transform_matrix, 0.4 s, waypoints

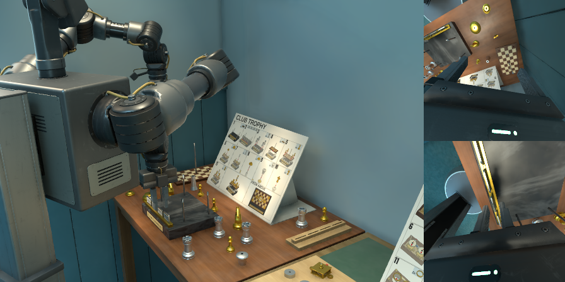R 343 -17 84, 0 0 -100, 91 -41 0, 23. L 591 200 311, 0 0 -100, 84 54 0, 110. Base. Camera -524 -929 674, 75 60 -30, 61 -79 -4
right matrix: 0.412 0.911 -0.001 0.343 0.911 -0.412 0.000 -0.017 -0.001 -0.001 -1.000 0.084; gripper: 0.023
left matrix: -0.540 0.842 0.002 0.591 0.842 0.540 -0.001 0.200 -0.002 0.001 -1.000 0.311; gripper: 0.110
base: 0.000 0.000 0.000

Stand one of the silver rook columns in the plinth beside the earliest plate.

right matrix: 0.758 0.652 0.001 0.319 0.652 -0.758 0.001 -0.082 0.001 0.000 -1.000 0.101; gripper: 0.036
